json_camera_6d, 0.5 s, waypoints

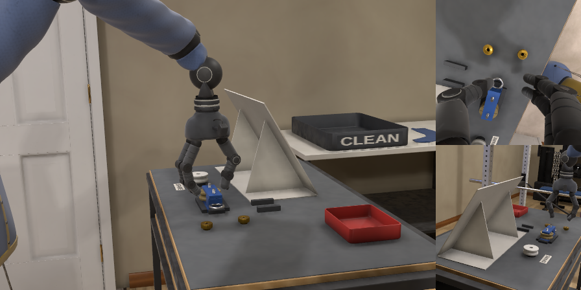R -21 92 1360, 3 98 19, -91 10 -41, 58, tips 0 -41 177, 15 39 178, -15 39 178. Camera 464, -3 -98 -20
{"arm": {"position": [-0.021, 0.092, 1.360], "rotation": [0.422, 0.162, -0.892, -0.906, 0.104, -0.410], "gripper": 0.058, "thumb": [0.000, -0.041, 0.177], "index": [0.015, 0.039, 0.178], "middle": [-0.015, 0.039, 0.178]}}

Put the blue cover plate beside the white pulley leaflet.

{"arm": {"position": [-0.016, 0.079, 1.451], "rotation": [0.204, 0.184, -0.962, -0.979, 0.062, -0.195], "gripper": 0.058, "thumb": [0.000, -0.041, 0.177], "index": [0.015, 0.040, 0.178], "middle": [-0.015, 0.040, 0.178]}}
